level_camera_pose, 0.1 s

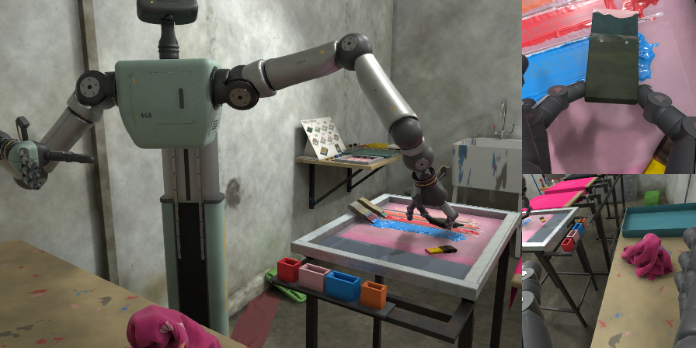R -459 167 943, 89 17 -42, -44 8 -90, 126, tips 0 -75 145, 23 74 147, 0 74 147, -23 74 147. L 491 373 1124, 41 84 34, 53 8 -84, 42, tips 0 33 144, 23 -78 145, 0 -27 146, -23 -80 144. Base. Camera 1327, 0 20 98, 100 2 0
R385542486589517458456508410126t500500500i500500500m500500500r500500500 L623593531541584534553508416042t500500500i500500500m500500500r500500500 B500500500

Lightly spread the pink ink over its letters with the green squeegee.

L627591537543586527539509408028t500474492i500501500m500536485r500502501
